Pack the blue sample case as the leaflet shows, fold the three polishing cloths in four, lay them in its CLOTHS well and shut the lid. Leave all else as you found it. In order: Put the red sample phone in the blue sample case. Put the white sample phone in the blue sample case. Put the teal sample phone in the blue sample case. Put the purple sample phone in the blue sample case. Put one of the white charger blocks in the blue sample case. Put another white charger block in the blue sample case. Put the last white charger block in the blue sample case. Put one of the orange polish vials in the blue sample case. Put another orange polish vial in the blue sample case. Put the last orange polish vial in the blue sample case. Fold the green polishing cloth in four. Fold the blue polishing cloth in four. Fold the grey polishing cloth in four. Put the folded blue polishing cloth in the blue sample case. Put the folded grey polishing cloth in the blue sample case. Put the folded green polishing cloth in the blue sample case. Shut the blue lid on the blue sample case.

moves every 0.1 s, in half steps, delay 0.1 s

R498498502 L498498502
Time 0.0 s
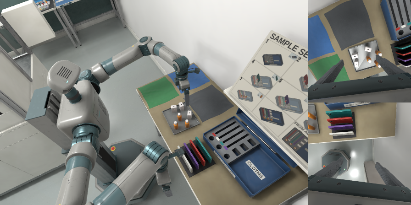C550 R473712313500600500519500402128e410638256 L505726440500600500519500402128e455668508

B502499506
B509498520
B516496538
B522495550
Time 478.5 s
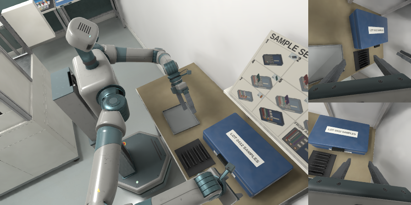C550 R543716302546587518545495411070e430646265 L511719407529578444535437431111e468699520

hold
hold
L498498502
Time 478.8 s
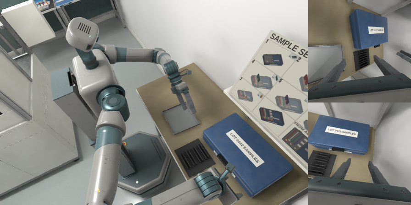C550 R543716302546587518545495411070e430646265 L511719407529578444535437430111e468699520

done
